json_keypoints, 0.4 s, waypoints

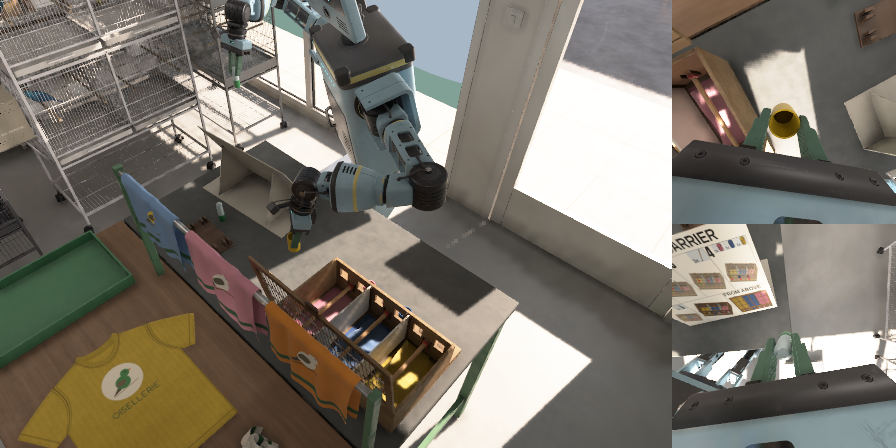R 396 -283 364, 22 16 -96, 58 -82 0, 21. L 356 451 211, 22 -3 -97, -14 -99 0, 37. Base. Camera 515 1390 1242, -20 -67 -72, -96 29 0
{"right": {"points": [370.1, -302.3, 479.7, 384.3, -266.9, 364.2, 407.6, -300.0, 364.0]}, "left": {"points": [328.7, 455.5, 327.8, 351.7, 423.1, 211.0, 359.5, 479.6, 210.8]}, "base": [0.0, 0.0, 0.000]}

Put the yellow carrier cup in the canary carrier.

{"right": {"points": [370.1, -302.3, 479.7, 385.4, -268.5, 364.1, 406.6, -298.5, 364.0]}, "left": {"points": [231.8, 574.8, 322.6, 264.3, 554.4, 205.8, 251.7, 606.6, 205.5]}, "base": [0.1, -0.2, 0.000]}
